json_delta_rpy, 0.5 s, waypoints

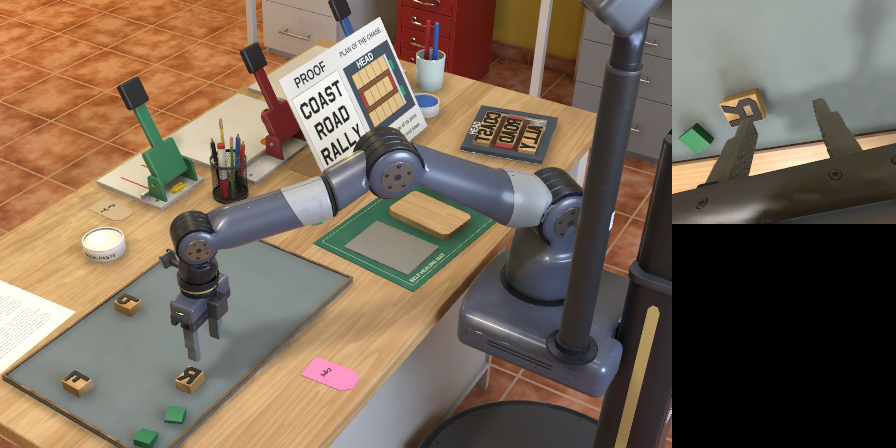R 470 520 71, 0 1 -100, 10 -99 -1, 55. Base. Camera -409 1434 1189, 45 -68 -57, -83 -55 0

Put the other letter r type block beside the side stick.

{"arm": {"position": {"x": 0.4, "y": -2.0, "z": 1.3}}, "base": {"forward": 1.6, "left": 42.1, "turn_left": 0.2}}
